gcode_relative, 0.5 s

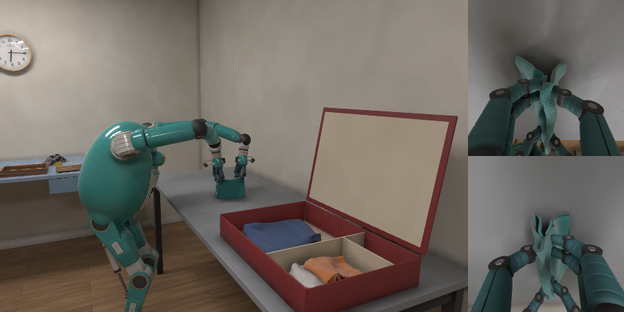R 484 108 102, 13 5 -99, -37 93 -1, 9, tips 0 -13 143, 12 14 145, -12 13 145. L 598 157 101, -12 -7 -99, 37 -93 2, 9, tips 0 13 143, 12 -13 145, -12 -12 145. Base. Camera 464 -1794 608, 5 98 -18, 100 -5 0

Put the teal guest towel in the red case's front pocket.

T1 G91 G1 X-1.0 Y-12.4 Z54.9 A-1.4 B-0.5 C3.9 S0.0
T2 G91 G1 X-5.3 Y-5.6 Z54.9 A-1.3 B-0.9 C4.0 S0.0
